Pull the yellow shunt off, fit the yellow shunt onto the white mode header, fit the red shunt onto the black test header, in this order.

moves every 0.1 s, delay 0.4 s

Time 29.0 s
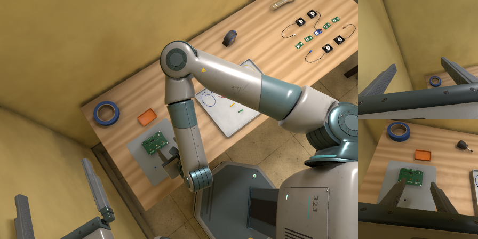C574 R496724290464579550581500559070e509640333 L440623254451532581586501551128e497682200

hold
hold
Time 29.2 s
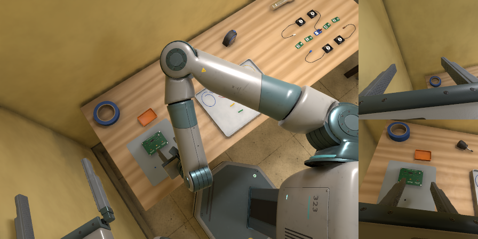C574 R496724290464579550581500559070e509640333 L440623254451532581586501551128e497682200

hold
hold
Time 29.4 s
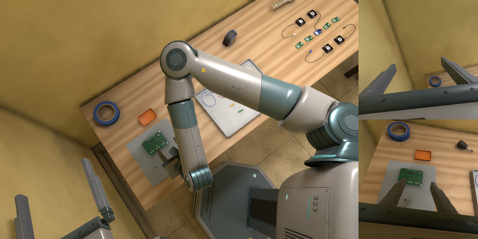C574 R496724290464579550581500559070e509640333 L440623254451532581586501551128e497682200

done
